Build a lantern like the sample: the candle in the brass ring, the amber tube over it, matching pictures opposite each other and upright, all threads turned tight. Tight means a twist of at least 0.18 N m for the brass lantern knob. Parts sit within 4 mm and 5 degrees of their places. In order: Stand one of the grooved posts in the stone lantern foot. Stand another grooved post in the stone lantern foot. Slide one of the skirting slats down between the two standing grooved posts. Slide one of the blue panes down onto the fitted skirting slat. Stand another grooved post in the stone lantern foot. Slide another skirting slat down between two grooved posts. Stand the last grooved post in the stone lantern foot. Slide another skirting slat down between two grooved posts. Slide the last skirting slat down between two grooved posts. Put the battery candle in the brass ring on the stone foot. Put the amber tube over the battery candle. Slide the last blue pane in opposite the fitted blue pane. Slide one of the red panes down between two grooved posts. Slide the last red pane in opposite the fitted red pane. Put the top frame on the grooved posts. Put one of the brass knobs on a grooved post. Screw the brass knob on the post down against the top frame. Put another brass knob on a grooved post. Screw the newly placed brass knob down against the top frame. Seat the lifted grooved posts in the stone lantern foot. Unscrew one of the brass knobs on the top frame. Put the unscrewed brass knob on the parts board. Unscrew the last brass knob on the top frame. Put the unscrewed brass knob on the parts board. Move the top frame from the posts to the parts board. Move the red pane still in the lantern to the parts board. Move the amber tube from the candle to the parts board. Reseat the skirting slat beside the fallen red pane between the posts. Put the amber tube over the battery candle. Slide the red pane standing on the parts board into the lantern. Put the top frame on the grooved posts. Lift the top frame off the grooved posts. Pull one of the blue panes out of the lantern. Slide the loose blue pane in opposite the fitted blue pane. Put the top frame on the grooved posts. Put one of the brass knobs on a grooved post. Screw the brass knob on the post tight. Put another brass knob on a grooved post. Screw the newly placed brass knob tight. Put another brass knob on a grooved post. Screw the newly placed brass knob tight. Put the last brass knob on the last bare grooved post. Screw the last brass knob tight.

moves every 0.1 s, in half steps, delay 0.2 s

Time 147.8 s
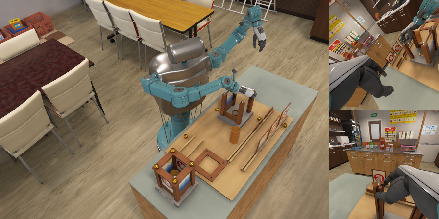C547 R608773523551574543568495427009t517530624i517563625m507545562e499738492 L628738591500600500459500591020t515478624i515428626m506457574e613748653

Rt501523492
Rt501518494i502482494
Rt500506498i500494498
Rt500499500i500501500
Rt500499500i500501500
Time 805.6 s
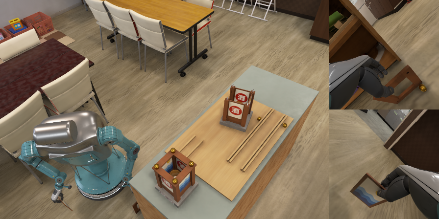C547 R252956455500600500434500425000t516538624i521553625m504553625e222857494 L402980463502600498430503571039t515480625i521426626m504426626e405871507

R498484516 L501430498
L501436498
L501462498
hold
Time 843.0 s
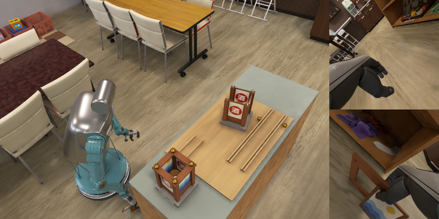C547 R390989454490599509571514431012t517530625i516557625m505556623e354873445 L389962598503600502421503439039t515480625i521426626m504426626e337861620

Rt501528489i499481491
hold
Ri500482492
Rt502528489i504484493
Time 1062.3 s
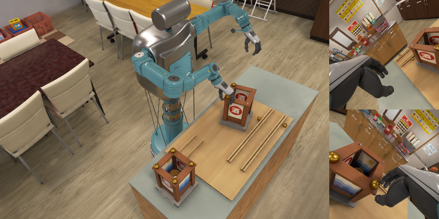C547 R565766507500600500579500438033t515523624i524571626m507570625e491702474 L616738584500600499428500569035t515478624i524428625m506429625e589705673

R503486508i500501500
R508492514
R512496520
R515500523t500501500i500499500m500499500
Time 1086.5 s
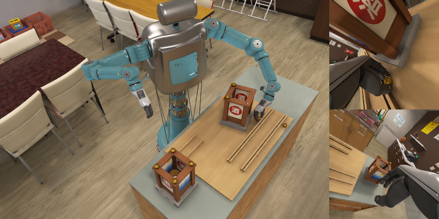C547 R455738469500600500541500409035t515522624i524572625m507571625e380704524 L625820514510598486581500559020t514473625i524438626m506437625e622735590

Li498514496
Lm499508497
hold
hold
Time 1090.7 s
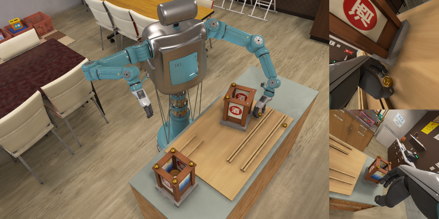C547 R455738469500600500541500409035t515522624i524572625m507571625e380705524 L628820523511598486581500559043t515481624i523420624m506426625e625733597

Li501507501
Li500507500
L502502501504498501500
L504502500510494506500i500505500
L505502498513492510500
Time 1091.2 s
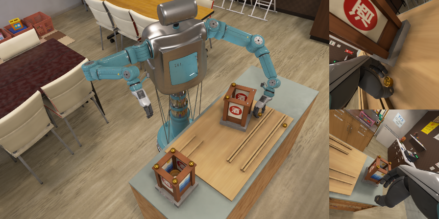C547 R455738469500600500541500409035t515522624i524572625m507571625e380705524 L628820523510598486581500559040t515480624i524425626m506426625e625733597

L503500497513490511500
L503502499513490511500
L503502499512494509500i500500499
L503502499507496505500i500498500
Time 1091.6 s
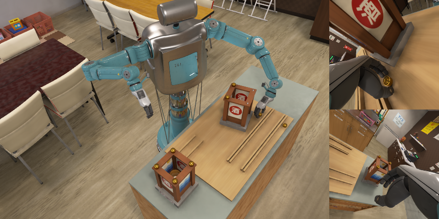C547 R455738469500600500541500409035t515522624i524572625m507571625e380705524 L629820523505600495578500563038t515480624i524429626m506426625e624734593

L501502498i500497500
hold
hold
Lt500498500i500502500m500502500
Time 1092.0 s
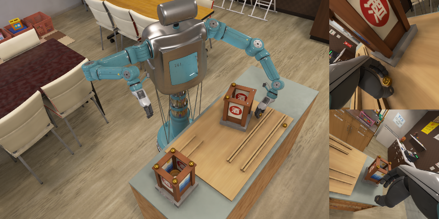C547 R455738469500600500541500409035t515522624i524572625m507571625e380705524 L629820523500600500575500566038t515480624i524428625m506426625e623735590

Lt500496500i500505500m500504500
hold
Lt500496500i500505500m500504500
Lt500497501i500505500m500504501
Lt500497501i500505500m500504501
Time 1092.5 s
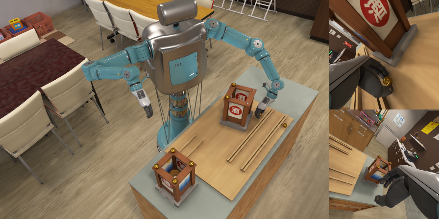C547 R455738469500600500541500409035t515522624i524572625m507571625e380705524 L629820523500600500575500566032t515477624i524431625m506430625e623735590

L500502500502500501500t500496500i500506500m500504500
L500502500t500495500i500506500m500506500
Lt500494500i500506500m500506500
Lt500499500m500505500
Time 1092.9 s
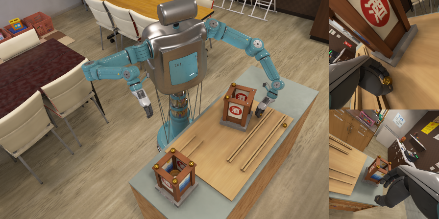C547 R455738469500600500541500409035t515522624i524572625m507571625e380705524 L629820523500600500575500566024t515474625i524436626m506434626e623735590

Lt500498499i499503499m500501499
Lt501490497i499506498m500503498
Lt502482495i498508497m500506497
Lt502477493i498511496m500509496
Lt502479493i498512496
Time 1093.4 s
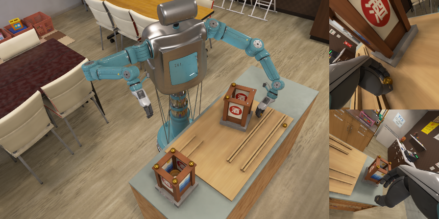C547 R455738469500600500541500409035t515522624i524572625m507571625e380705524 L629820523500600501575500566020t515473625i524438626m506438625e622735590

Lt502480494
hold
hold
L499484502
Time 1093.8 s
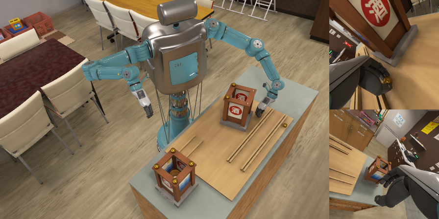C547 R455738469500600500541500409035t515522624i524572625m507571625e380705524 L629820523500600500575500566017t515470624i525438626m507439625e622735590

L499466502
L503458499t502486496i498509497m499506498
L501462498
L500476500t502484496i498510497
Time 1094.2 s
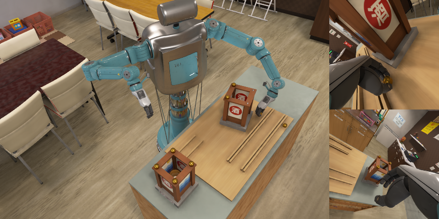C547 R455738469500600500541500409035t515522624i524572625m507571625e380705524 L629817523500600501575500566017t515471624i525439626m507439625e624733592

Lt502482495i498511497m500507497
Lt502480494i497512496m500508497
hold
Lm500508496
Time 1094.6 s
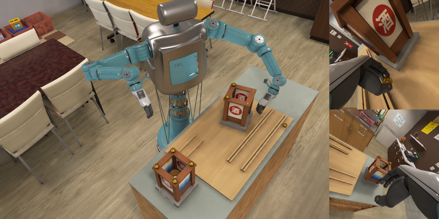C547 R455738469500600500541500409035t515522624i524572625m507571625e380705524 L629812523500600501575500566017t515471624i525438626m506439625e625730594

hold
hold
L500464500e510472508
L500426500500502500500
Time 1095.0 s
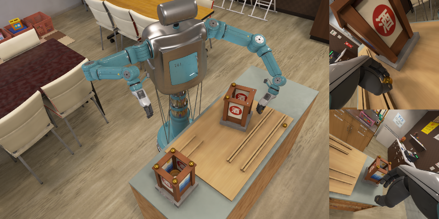C547 R455738469500600500541500409035t515522624i524572625m507571625e380705524 L629812523500600501575500566017t515471624i524438626m506439625e625730593

L498402499498504499500
L496396500500506500500
L494390500
L492390499500504500500e511452521
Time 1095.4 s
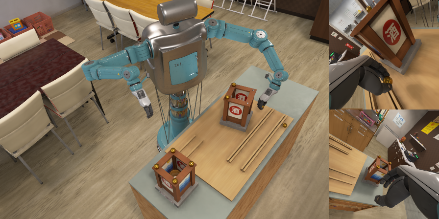C547 R455738469500600500541500409035t515522624i524572625m507571625e380704524 L629799523500600500576500565017t515471624i524438626m507439625e628723597

L487392501501506498500e508454518
L480392501500506500500e505458515
L467398502500504500500
L454408503500504500500
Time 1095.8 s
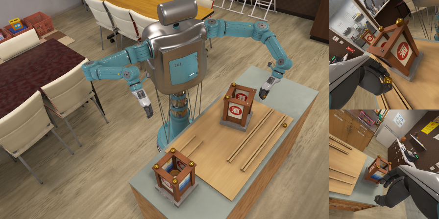C547 R455738469500600500541500409035t515522624i524572625m507571625e380705524 L627776523501600500579499562017t515471624i524439626m507439625e631713602

L436434505500504500500
L428464504500504500500
L445502502
L471530502
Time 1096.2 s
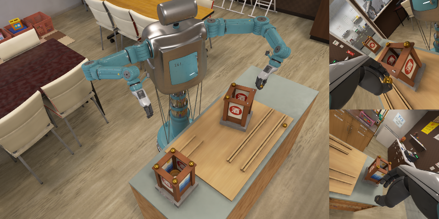C547 R455738469500600500541500409035t515522624i524572625m507571625e380704524 L617757524502600500580499559017t515471624i524439626m507439625e631707606

L488528502
hold
hold
hold
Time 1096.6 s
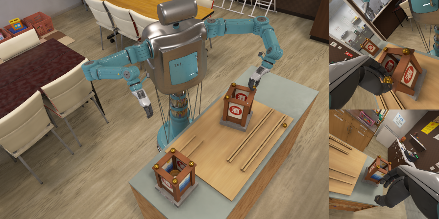C547 R455738469500600500541500409035t515522624i524572625m507571625e380704524 L609759524502600500581498559017t515471624i524439626m507439625e631708607

hold
hold
L500500500500502500500
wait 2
L500504500
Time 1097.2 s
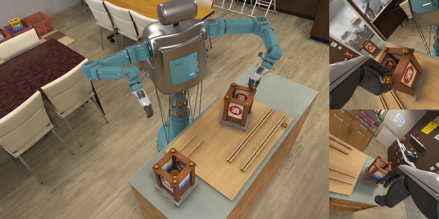C547 R455738469500600500541500409035t515522624i524572625m507571625e380704524 L609760524502600500581499558017t515471624i524439626m507439625e631708607

L502510501
L502514501m499507498
L500514500
L500508500
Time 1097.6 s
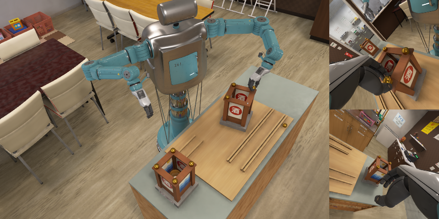C547 R455738469500600500541500409035t515522624i524572625m507571625e380704524 L609761524502600500582499558017t515471624i524439626m507439625e631708606

hold
L500500500
hold
hold
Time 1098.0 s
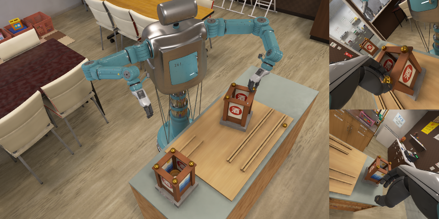C547 R455738469500600500541500409035t515522624i524572625m507571625e380704524 L609763524502600500582499558017t515471624i524439626m506439625e631709606

L500500500503544499500e496498460
L500500500503590499500
L499500497503610499500t501481494i499511496m500506497
L499500497503612499500e472500397
L499500497503612499500
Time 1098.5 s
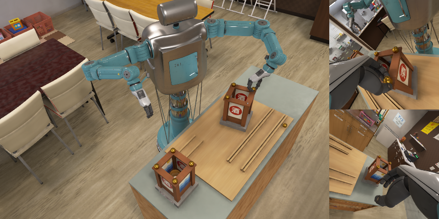C547 R455738469500600500541500409035t515522624i524572625m507571625e380705524 L609763524502600500598498520017t515471625i524438626m506440625e630709598

L501500498503612499500
L499500497503612499500t501482495e460488420
L499500497501604498500t501487496i498508497m500504498e466470439
L501500498500566500500t500496499i499503499m500502499
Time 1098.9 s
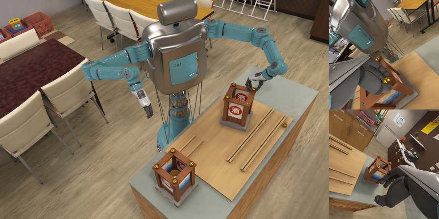C547 R455738469500600500541500409035t515522624i524572625m507571625e380705524 L609763524501600500582499442017t515471624i525438626m506439625e624709578

L503500499502516501500t500501500i500499500m500499500
L502502501502456501500t500502500m500499500e510496519
L502502501500412500500t500502500i500499500m500498500
L504502501500392500500t500502500i500498500m500498500
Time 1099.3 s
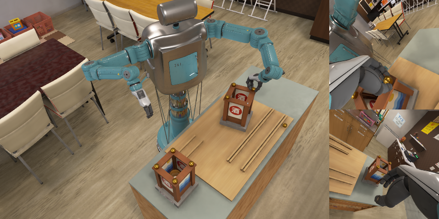C547 R455738469500600500541500409035t515522624i524572625m507571625e380705524 L609763524501600500558500419020t515472625i525436626m506438625e619706570

L503502503500388500500t500505500i500493500m500494500e540504584
L501500503500386500500i499491499m500492500
L500498500498386499500i499494500
L499500502497386501500i499498500m500497500e526494605
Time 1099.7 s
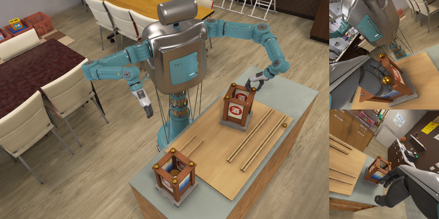C547 R455738469500600500541500409035t515522624i524572625m507571625e380704524 L610763524501600501598499482028t515475625i525432626m506433625e626706582

L499500502499388502500i500501500
L499500502499394502500
L499500502497400501500t500498500i500502500m500501500
L499500502497408501500t501496500i500502500
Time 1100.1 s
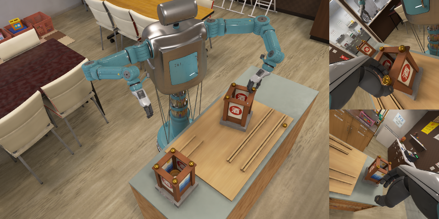C547 R455738469500600500541500409035t515522624i524572625m507571625e380705524 L610763525501600502580498560034t515478624i524429626m506429625e631705603

L497500501499414502500t500499500i500501500
L497500501499418502500t500497499i500502499m500502499
L498500499500420500500t500499500i500503500m500502500e500492506
L500500500500418500500t500496500i500505500m500505500
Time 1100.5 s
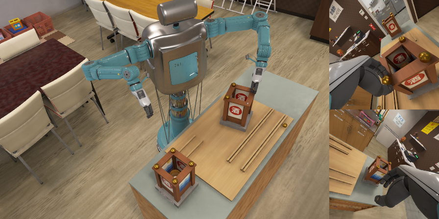C547 R455738469500600500541500409035t515522624i524572625m507571625e380704524 L609763525500600501526499597031t515475624i524430626m506429625e631705616

L501498498498428499500e500508483
L501498498498458499500t500496500i500504500m500505500
L503500499500498500500t500496499i499502499m500501499
L502500501500542500500t501491497i499504498m500503498
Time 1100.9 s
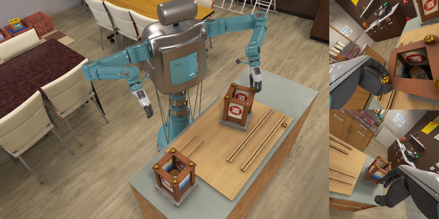C547 R455738469500600500541500409035t515522624i524572625m507571625e380705524 L609763525500600500474499597023t515472624i524435625m506434625e631705616

L501502503500572500500t501485495i499507498m500506497
L502500501499584502500t501487496
L503500499499584502500m500507498
L503500497500584500500t500488497i499508498
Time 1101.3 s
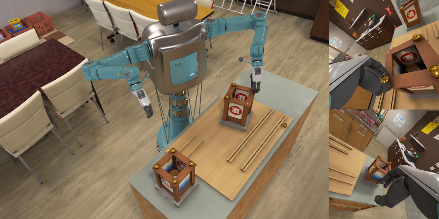C547 R455738469500600500541500409035t515522624i524572625m507571625e380705524 L609764525500600501508499600017t516468623i524436625m506435624e631706618

L501500498500588500500t499487496m500507498
L501500498500594500500
L501500498500602500500
L501500498500608500500
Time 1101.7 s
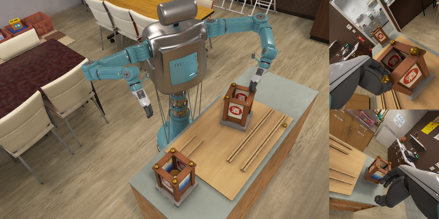C547 R455738469500600500541500409035t515522624i524572625m507571625e380705524 L610763525500600501565499576017t517468624i524437625m506436625e631706613

L501500498500612500500t498488496i499506498m500506498
L501500498500612500500e474502395
L499500497501612498500t498489497e467490399
L499500497501612498500
